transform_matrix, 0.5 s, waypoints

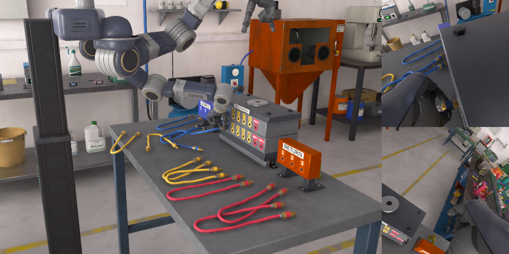R 576 -190 1373, 0 0 -100, 100 0 0, 72, tips 15 -12 123, 15 106 124, 6 43 74, -10 40 66, -21 39 60. L 606 92 933, 39 6 -92, 16 -99 0, 0, tips 12 -40 123, 15 -66 126, 6 -45 63, -10 -43 56, -22 -42 51. Base. Camera -167 -1304 1445, 38 87 -31, 92 -40 0
right matrix: 0.000 1.000 0.000 0.576 1.000 0.000 -0.003 -0.190 -0.003 0.000 -1.000 1.373; gripper: 0.072; thumb: 0.015 -0.012 0.123; index: 0.015 0.106 0.124; middle: 0.006 0.043 0.074; ring: -0.010 0.040 0.066; little: -0.021 0.039 0.060
left matrix: 0.909 0.157 0.386 0.606 0.144 -0.988 0.063 0.092 0.391 -0.002 -0.920 0.933; gripper: 0.000; thumb: 0.012 -0.040 0.123; index: 0.015 -0.066 0.126; middle: 0.006 -0.045 0.063; ring: -0.010 -0.043 0.056; little: -0.022 -0.042 0.051
base: 0.000 0.000 0.000

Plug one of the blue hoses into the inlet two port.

right matrix: 0.000 1.000 -0.002 0.578 1.000 0.000 -0.003 -0.191 -0.003 -0.002 -1.000 1.372; index: 0.016 0.106 0.124
left matrix: 0.904 0.146 0.403 0.617 0.136 -0.989 0.053 0.087 0.406 0.007 -0.914 0.932; thumb: 0.019 -0.069 0.107; index: 0.023 -0.026 0.107; middle: 0.006 -0.044 0.064; little: -0.021 -0.041 0.052
base: 0.000 0.000 -0.001
